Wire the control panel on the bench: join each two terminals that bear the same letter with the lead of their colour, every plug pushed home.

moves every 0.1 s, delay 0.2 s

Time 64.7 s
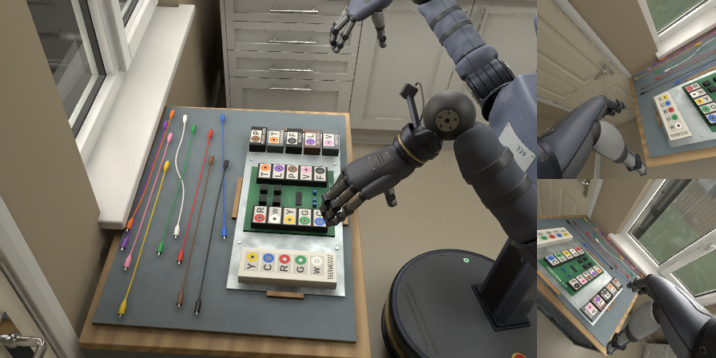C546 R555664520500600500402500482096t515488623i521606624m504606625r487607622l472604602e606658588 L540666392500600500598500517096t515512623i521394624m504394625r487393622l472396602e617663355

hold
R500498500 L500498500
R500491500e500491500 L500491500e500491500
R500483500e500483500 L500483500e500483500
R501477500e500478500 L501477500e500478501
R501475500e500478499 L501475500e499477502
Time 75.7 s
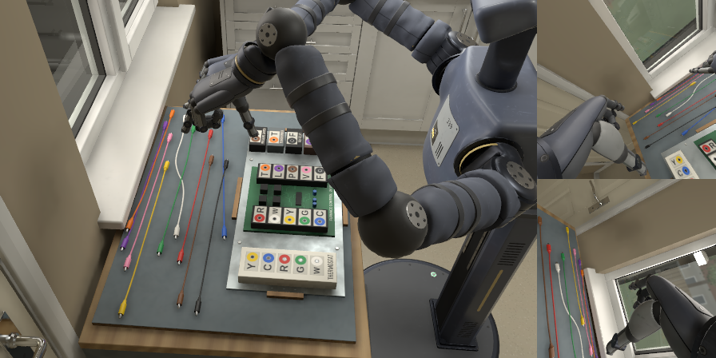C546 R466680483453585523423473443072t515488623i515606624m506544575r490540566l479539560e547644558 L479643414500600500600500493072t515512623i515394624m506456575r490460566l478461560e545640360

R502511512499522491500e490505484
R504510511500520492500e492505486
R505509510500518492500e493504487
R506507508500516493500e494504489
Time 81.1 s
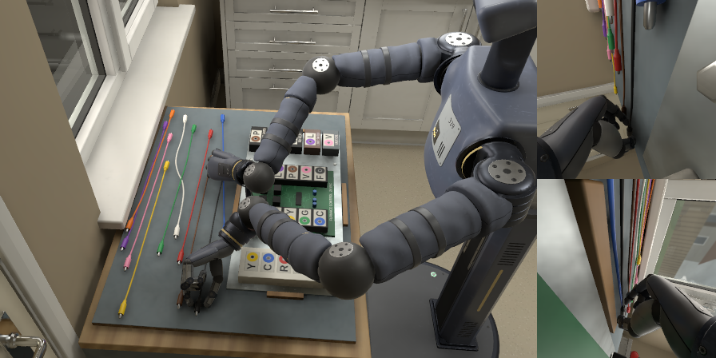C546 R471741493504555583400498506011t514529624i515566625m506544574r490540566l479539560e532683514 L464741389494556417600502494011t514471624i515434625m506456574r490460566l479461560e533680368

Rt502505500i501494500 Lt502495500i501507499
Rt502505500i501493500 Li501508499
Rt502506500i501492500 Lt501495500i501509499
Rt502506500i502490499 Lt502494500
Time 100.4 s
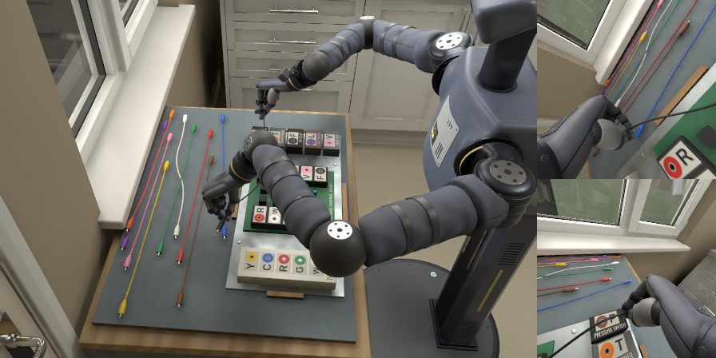C546 R493722525469592477429494571000t505546622i519537620m506545563r490543556l478542550e572692586 L475729439505596473597488477000t513459624i516442625m507455565r490458558l478459553e530671373

R476505508505518500500t511512497i501497499e474501478 L492501494500494503500
R478507507505518500500t510511497i500498499 L491502495499494503500
R481511507505518500500t510512496i501496498 L491504496499494503500
R484517506505517500500t510511497i501497498 L490507498500493504500
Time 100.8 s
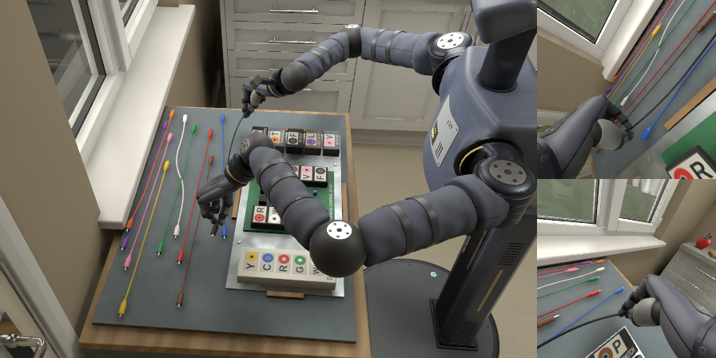C546 R482724529465594493451488586000t506547623i519538621m506545563r490543556l478542550e560694577 L471730436503596473599493486000t513459624i516442625m507455565r490458558l478459553e530672373

R488520505505517500500i500498499 L490510500500492505500
R491521504504514500500 L492512501500493504500
R494519503503510500500 L494512501499495502500
R497516502502506500500 L496512500
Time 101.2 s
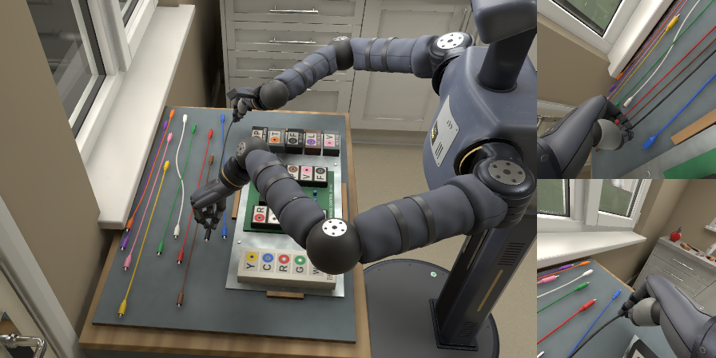C546 R476732533466594509475482595000t507547623i519538621m506545563r490543556l478542550e552698566 L467733436501596473600498496000t513459624i516442625m507455565r490458558l478459553e529674376

R499512500 L499511500500499501500
R500509500 L500509499
R500505500t509510497 L500505500m500500501
R500502500t509503499i499505501m500500502r500499502l500499501 L500502500t502498499i500503499m500500502r500500502l501500502
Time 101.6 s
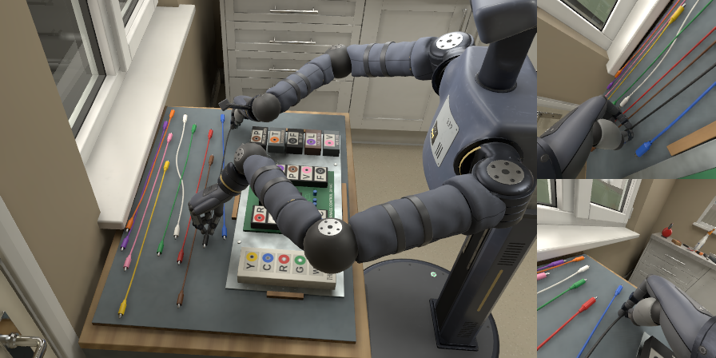C546 R474738533467593513482480596000t507547623i519538621m506545563r490543556l478542550e550701561 L465738436500596472600500500000t513459624i516442625m507455565r490458558l478459553e528677378

Rt508490502i497519505m500498505r500498507l501499503 Lt502506500i499498500m500501505r500501504l501501504
Rt508481502i496526505m500499507r500498506l501498508 Lt502511500i499494500m499501507l500501503
Rt508480502i496531505m500500506l501499505 Lt501511500i499494500r501503504
Rt506482500i498519499m500500506r500500502 Lt500507500m500501504r500502504l500500502
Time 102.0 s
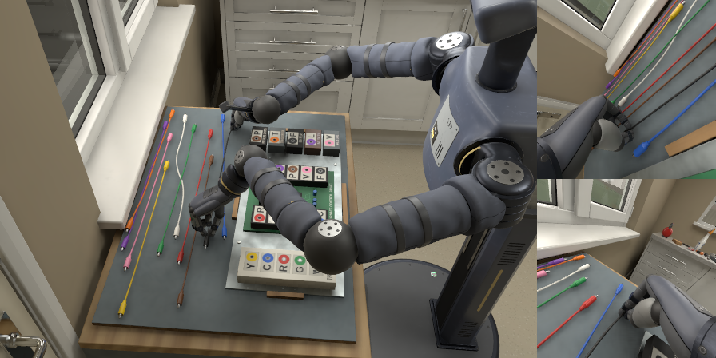C546 R474739533467593513482480596000t509542623i518545623m506544566r490541560l478541553e550702561 L465739436500596472600500500000t515462624i516441625m507456569r490459561l479460555e528678378

R500501500t503486500i499507499m500500502r500500502l500500502 Lm500500502r500501503
Rt502489500m500500502r500500502
Rm500500502r500500502 Lr500499501l500500501
Ri500499500r500500502l500500501 Lr500499501l500500501
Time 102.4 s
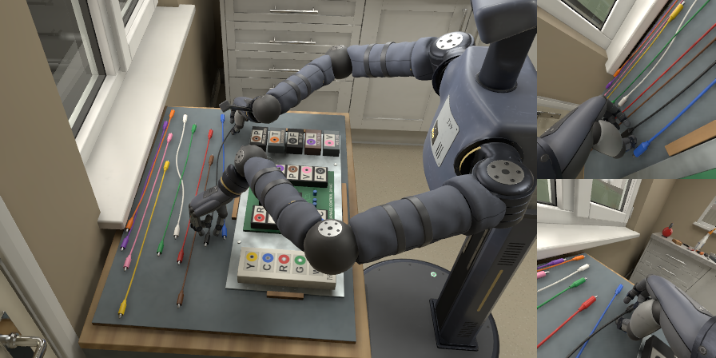C546 R474739534467593513482480596015t517526623i515568625m507544572r490541563l479540558e550702561 L465739436500596472600500500009t515471624i515436625m506457574r490461565l478460558e528678378

Rt499495501
R501498499t499496502 L500498500l500501501
R501496499t498496502 L500497500
R501496499t498499501 L500497500t500499500l501501501
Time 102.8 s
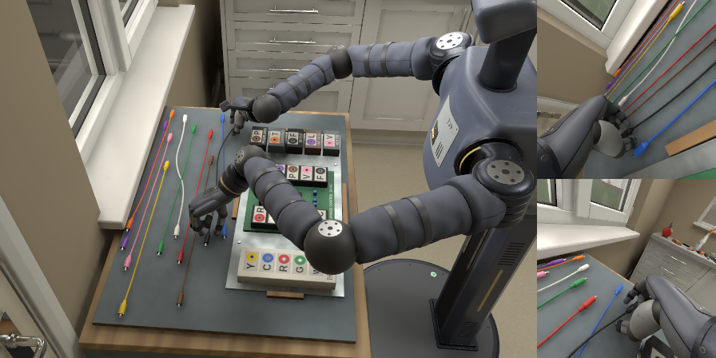C546 R474739534467593513482480596018t517523623i515568625m507543574r490541566l478540559e550702561 L465739436500596472600500500010t515471624i515436625m506456574r490460566l478460559e528678378

Rt499504500e498495501
R500499500t499506499 Le500497500
hold
Rt500503500
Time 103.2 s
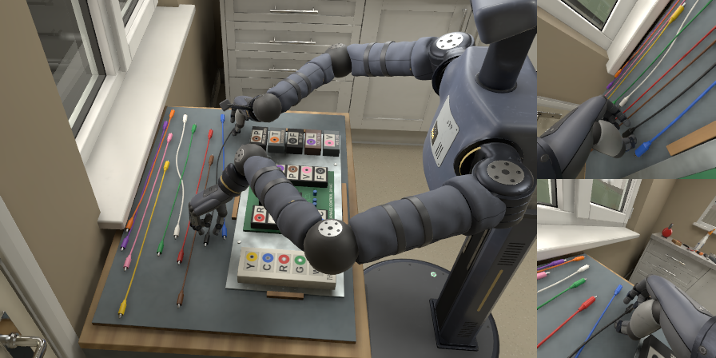C546 R475738533467593513482480596019t515522625i515568625m507544574r490541566l478540559e550701561 L465738436500596472600500500009t515470624i515436625m506456574r490460566l479461560e528678378

hold
hold
hold
hold
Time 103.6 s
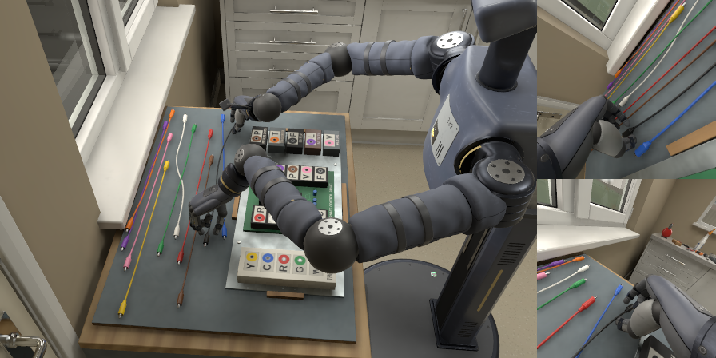C546 R474738533467593513482480596015t515526624i515568625m507544574r490541566l478540559e550700561 L465738436500596472600500500009t515470624i515436625m506456574r490460566l479461560e528677378

hold
hold
R502492500 L500495500
R504485499t500504500i500497500 L500490500
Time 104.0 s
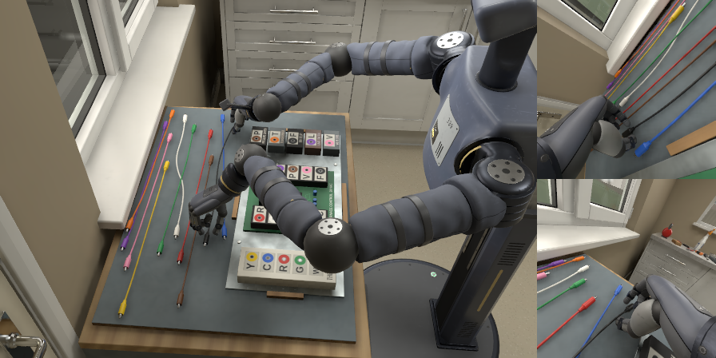C546 R475738533467593513482480596015t515526625i515568625m507544574r490541566l478540559e550700561 L465738436500596472600500500009t515470624i515436625m506456574r490460566l479461560e528677378

R504482499501498499500t500504499i501497499 L501488499
R503484499502496497500t501513497i502488497m500500497r500500498l501500498 L501489499
R501488500503492495500t500502500i500498500m499500500r500500501l501499500 L500491499499501500500
R500492501504489494500t501510497i501492498m500500499r500500499l501500499 L500493500
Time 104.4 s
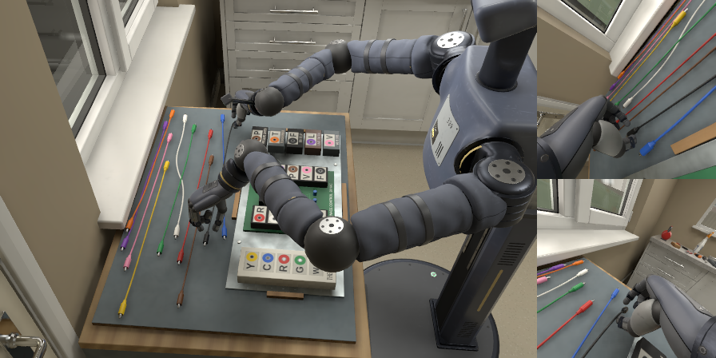C546 R476732533467594513479479596009t515530624i516565625m507544574r490541566l478540559e550698562 L465734435500596472600500500009t515470624i515436625m506456574r490460566l479461560e528675378

R499495502504487493500t499495502i499504502m500500502r500500501l500500501 L500495500499501500500
R499497501505485492500t499495501m500500501 L500496499498501500500
R499497501505485492500 L500496499498501500500
R498497502505485492500 L500496499499502500500
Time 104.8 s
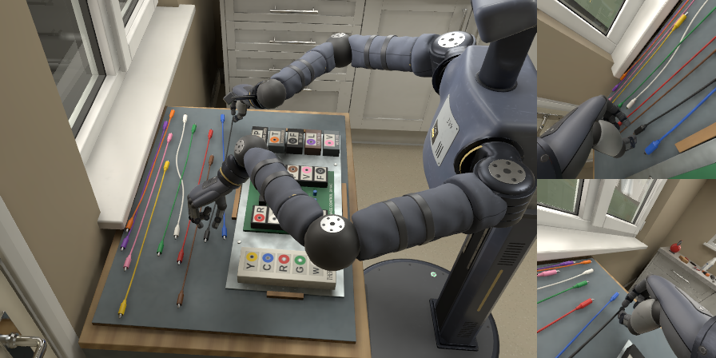C546 R476729533474596514461477589003t515534624i516561625m506543574r490540565l479539559e550695565 L465732435499596471600500498009t515470624i515436625m506456574r490460566l479461560e528674378

R498497502505485492500 L500496499499502500500
R499497501505485492500 L500496499499501500500
R499497501505485492500 L500496500499501500500
R498498501505485492500e502489507 L500496500499501500500
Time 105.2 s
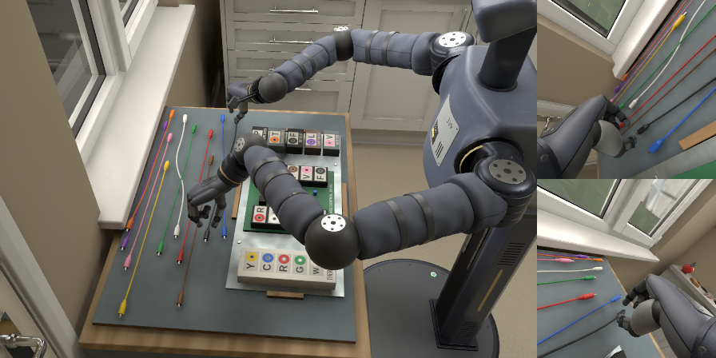C546 R476728534483597517439476576008t515530624i515563626m506543574r490540566l479539559e551692568 L465730435499595469600500496009t515470624i515436625m506456574r490460566l479461560e528673377

R498498502505485492500 L500496499498501500500e499495500
R499497501505485492500 L500496499498501500500e499494500
R499497501505485492500e502495504 L501496499499502500500e500495500
R499497501505485492500 L501496499499502500500
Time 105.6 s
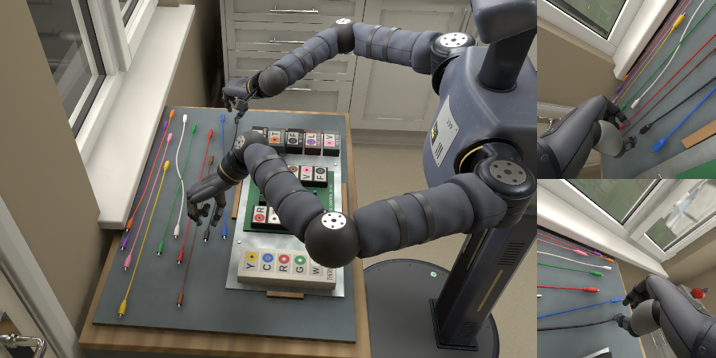C546 R475727535491597522421480558009t515530624i515563626m506543574r490540566l479539559e553687571 L465728434498594467600500495009t515470624i515436625m506456574r490460566l479461560e528672377

R499497501505485492500 L500496499499501500500
R499497501505485492500 L500495499499501500500
R499498501505485492500 L500496499498501500500
R499498502505485492500e502490504 L500496499498501500500
